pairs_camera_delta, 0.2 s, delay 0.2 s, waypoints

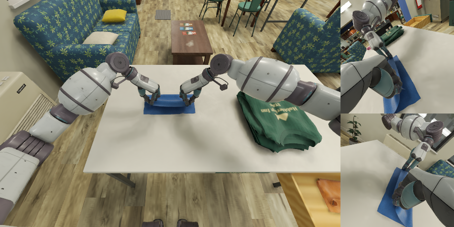R 98 -65 734, -2 58 82, -100 -3 0, 0, tips 20 48 154, 31 62 155, 6 61 155. L -102 -67 731, 2 58 82, -100 0 3, 0, tips 19 -46 153, 30 -59 154, 6 -61 154. Base. Head 0 55. Camera 1425, 0 -57 -82

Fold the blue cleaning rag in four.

R: position x=+0 y=+35 z=+6 rotation rx=-0.2 ry=+0.6 rz=+1.1 thumb thumb_x=+3 thumb_y=+20 thumb_z=-7 index index_x=-2 index_y=-13 index_z=-5 middle middle_x=+0 middle_y=-6 middle_z=-4 | L: position x=+0 y=+35 z=+6 rotation rx=+0.0 ry=+1.1 rz=+1.4 grip=+1 thumb thumb_x=+4 thumb_y=-17 thumb_z=-6 index index_x=-1 index_y=+10 index_z=-4 middle middle_x=+0 middle_y=+4 middle_z=-2 | base forward=+0 left=+0 turn_left=+0.0 | head pan=+0.0 tilt=-0.1
